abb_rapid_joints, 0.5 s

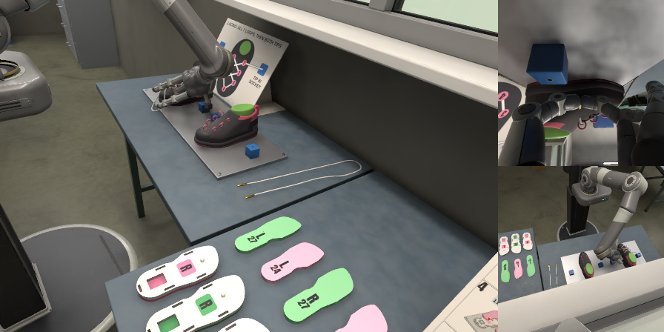R joints -14 61 -42 99 51 104 88, 614 34 54, 7 73 -68, -99 15 5, 0, tips 0 -13 158, 30 115 164, 0 8 160, -30 117 164. Torso joints 754. Base. Camera 50 -923 532, 56 59 -58, 76 -64 9
MoveAbsJ [-13.8,60.5,-42.3,98.5,51.3,103.5,88.0], vmax, fine, tool0;
g_MoveTo 0.0;
Set_thumb [0.0,-12.5,157.7];
Set_index [30.3,115.4,164.3];
Set_middle [0.0,8.3,159.6];
Set_ring [-30.3,116.5,163.5];
Set_torso [754.3];
Set_base [0.0,0.0,0.0];

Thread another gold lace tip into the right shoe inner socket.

MoveAbsJ [-14.1,62.0,-42.8,96.3,49.5,104.2,91.5], vmax, fine, tool0;
Set_thumb [0.0,-7.5,154.7];
Set_index [30.3,100.9,173.6];
Set_middle [0.0,1.5,156.1];
Set_ring [-30.3,101.4,173.4];
